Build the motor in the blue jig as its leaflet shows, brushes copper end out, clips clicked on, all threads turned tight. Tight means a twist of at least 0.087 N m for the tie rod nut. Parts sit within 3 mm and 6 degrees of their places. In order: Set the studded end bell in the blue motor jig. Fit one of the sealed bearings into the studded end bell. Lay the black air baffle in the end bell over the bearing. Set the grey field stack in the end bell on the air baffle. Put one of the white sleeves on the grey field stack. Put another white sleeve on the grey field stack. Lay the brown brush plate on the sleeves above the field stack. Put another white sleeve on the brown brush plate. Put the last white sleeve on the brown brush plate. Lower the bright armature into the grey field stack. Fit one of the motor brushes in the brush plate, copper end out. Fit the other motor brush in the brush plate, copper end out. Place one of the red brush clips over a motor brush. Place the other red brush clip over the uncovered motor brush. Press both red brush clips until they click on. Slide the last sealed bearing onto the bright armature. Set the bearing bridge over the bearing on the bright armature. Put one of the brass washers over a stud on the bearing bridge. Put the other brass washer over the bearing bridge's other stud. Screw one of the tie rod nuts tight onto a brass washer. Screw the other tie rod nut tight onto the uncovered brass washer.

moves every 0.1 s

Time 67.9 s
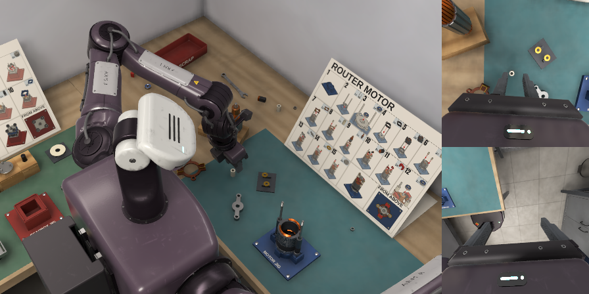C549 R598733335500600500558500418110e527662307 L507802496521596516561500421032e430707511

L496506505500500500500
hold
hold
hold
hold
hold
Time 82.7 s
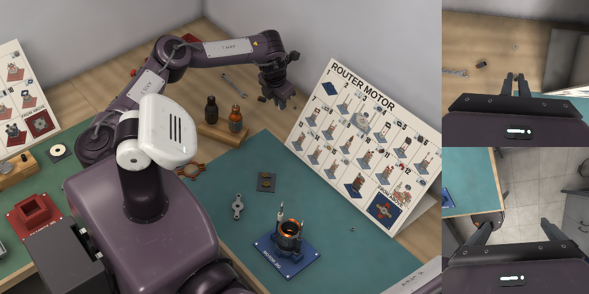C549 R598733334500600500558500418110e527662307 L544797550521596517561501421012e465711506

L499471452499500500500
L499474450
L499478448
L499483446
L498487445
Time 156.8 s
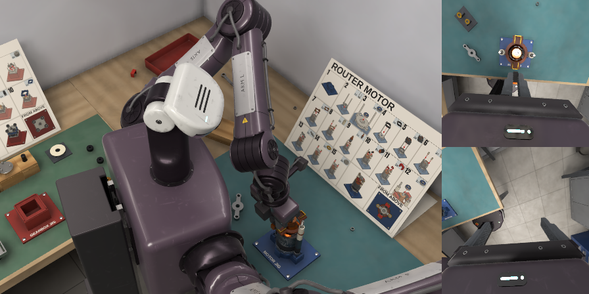C549 R593733326500600500538500407110e517662316 L530771427514599510561500421010e509672487

hold
hold
hold
hold
L498500502
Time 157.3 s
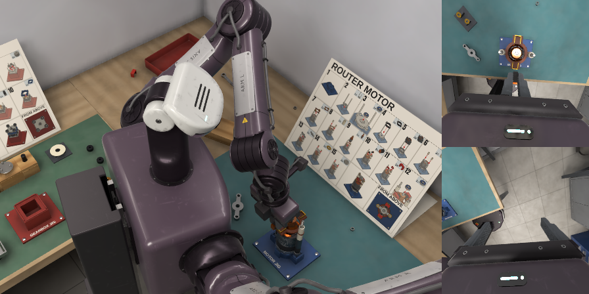C549 R593733326500600500538500407110e517662316 L530771427514599510561500421010e509672487

hold
hold
hold
hold
L502501503
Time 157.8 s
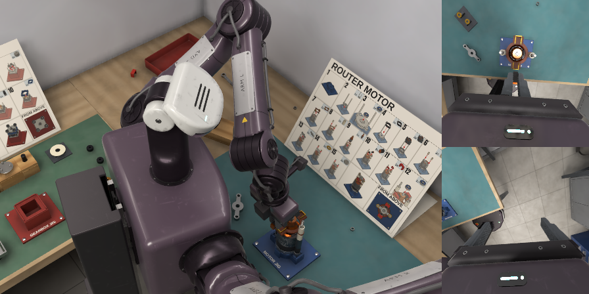C549 R593733326500600500538500407110e517662316 L530771427514599510561500421010e509672487

L505503506
L509506508
L510508509500500499500
L507507507
L503504504
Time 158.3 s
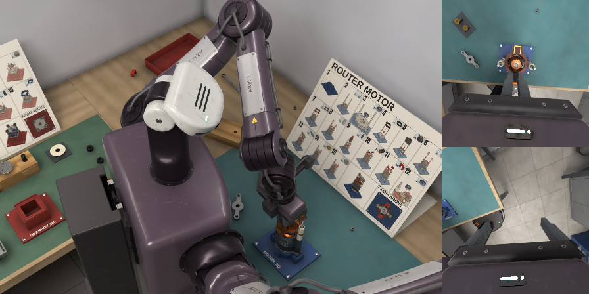C549 R593733326500600500538500407110e517662316 L535775431514598510561499421010e510674489

hold
hold
hold
hold
L499500501
L499502501
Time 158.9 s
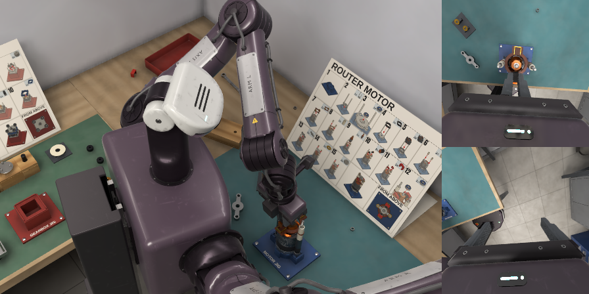C549 R593733326500600500538500407110e517662316 L535775431514598510561499421010e510674489

L499504501
L500505501
L500505501
L499505501
L498505501
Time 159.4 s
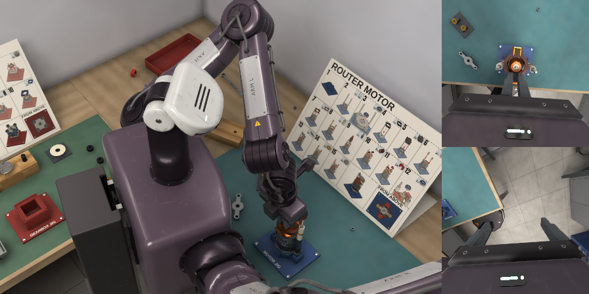C549 R593733326500600500538500407110e517662316 L536778431514598510561499421010e511675489

L498505500
L498505500
L499503500
L499501501
hold
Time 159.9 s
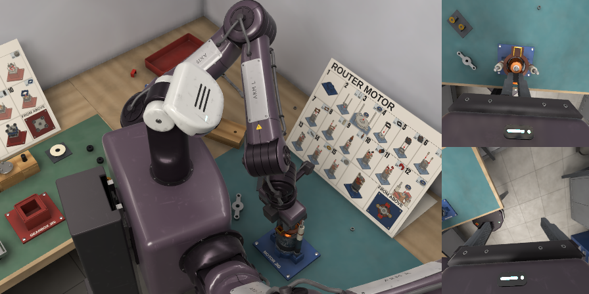C549 R593733326500600500538500407110e517662316 L536780431514598510561499421010e512676488

hold
L498499500500500500510
hold
hold
L499500501
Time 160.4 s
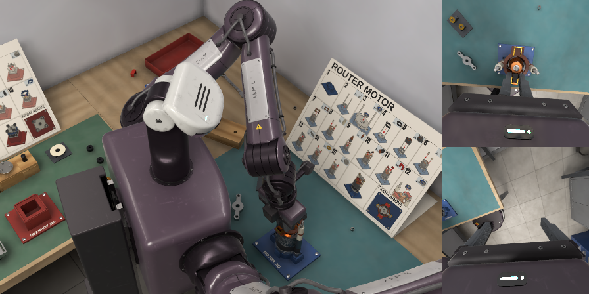C549 R593733326500600500538500407110e517662316 L535780431514598510561499421020e512676488

hold
hold
L498495500
L498490501
L499483502
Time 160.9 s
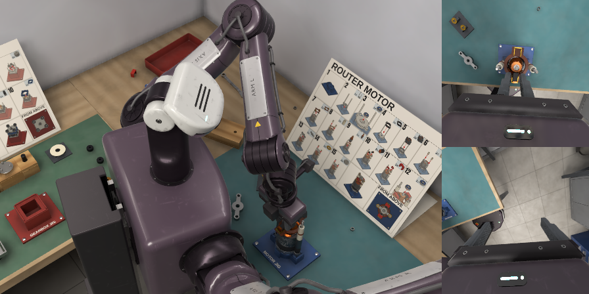C549 R593733326500600500538500407110e517662316 L535777431514598510561499421020e511676489

L500476505
L501471514502501498500e481485510
L503471525503501496500e475484514
L505478537504502495500e469483518
L506488547505502494509e466485519
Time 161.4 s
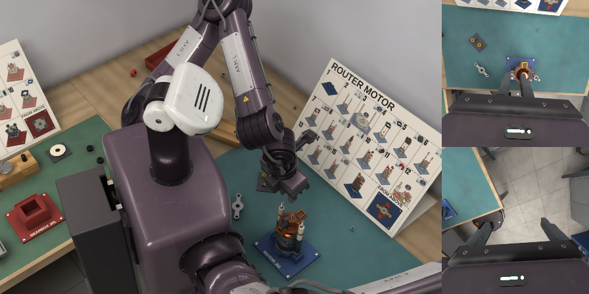C549 R593733326500600500538500407110e517662316 L538764444521597515559499419020e499668496

L507495552506502493500e469493523
L507499554506502492500e474502527
L506501555506503492500e474507530
L503502555506503493500e471511531
L501502555505502493500e467515532
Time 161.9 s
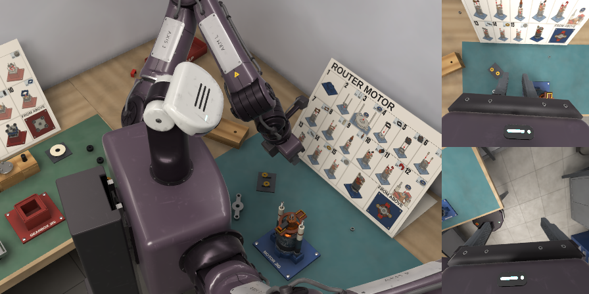C549 R593733326500600500538500407110e518662316 L542764474535591523555500417029e482669512

L499502555505502493500e463519534
L496501555505503493500e458525533
L493501555504503494500e452533532
L489502554503502495500e446542530
L485502552503502496500e442552525
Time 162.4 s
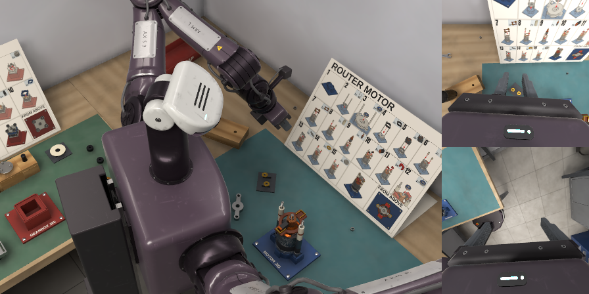C549 R593733326500600500538500407110e518662316 L539765504546585526551499414029e456686531

L481502547503503497500
L480502543502503498500
L480502535501502499500
L482502526
L483501521500501500500e477536493
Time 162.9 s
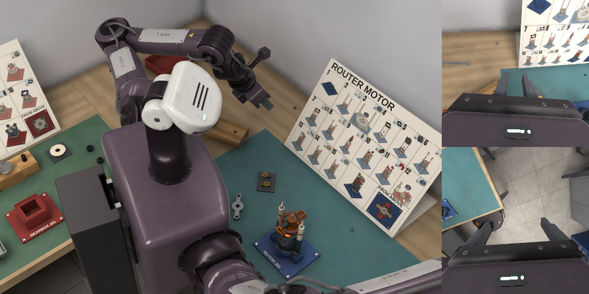C549 R593732327500600500538500407110e518662316 L530767523549583526547499412029e432721535

L484501520e475521490
L476502525500502501500e470517484
L466502532500502502500e463518478
L458503535499502503500e462515474
L455503533499503504500e465507474
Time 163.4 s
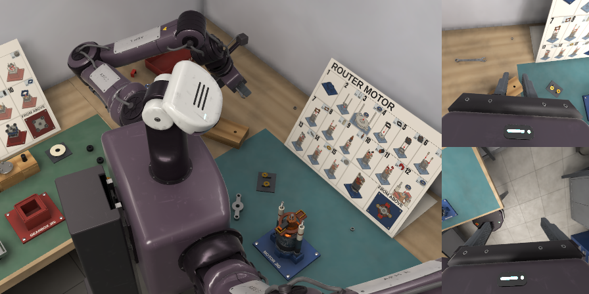C549 R593732326500600500538500407110e518662316 L513768539547585522543500410029e414732524

L454504530498503504500e470500475
L455506526498502505500e474493477
L456510523498502506500e477484479
L458518520498503505500e478479478
L460527518498502505500e480475478
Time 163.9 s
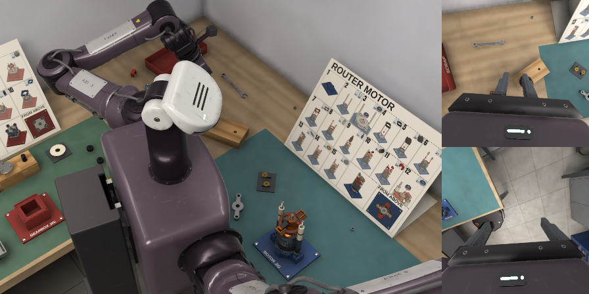C549 R593733326500600500538500407110e518662316 L489775553540590516539500408029e398727511

L462534516498501505500e486469482
L464538514498502505500e491472488
L465539514499502505500
L466538513499501504500
L467536512498501504500
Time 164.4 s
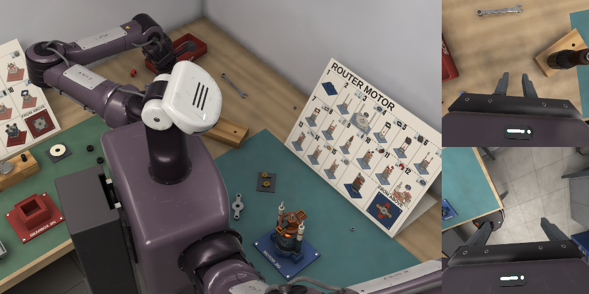C549 R593733327500600500538500407110e518662316 L470796562532594512536500407029e394716505

L472530510499501504500
L481521506499501503500
L490511503e501503502
L496504500
hold
